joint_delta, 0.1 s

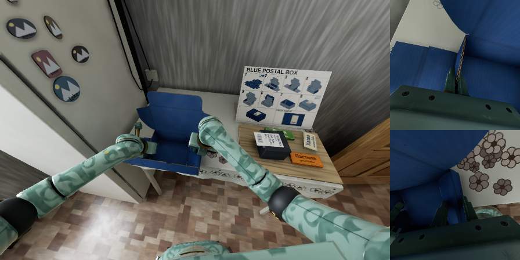R joints 35 8 -39 101 60 -122 102, 490 -60 814, 28 13 -95, -25 -95 -20, 34. L joints 46 35 -61 96 45 -70 61, 562 162 773, 56 -15 -81, -27 -96 0, 3. Torso joints 303. Base. Head -6 49. Camera 157 -8 1336, 66 -6 -75, -10 -100 0

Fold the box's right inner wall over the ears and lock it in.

R527457460417473439530505 L495499498494488513497497 B500500500
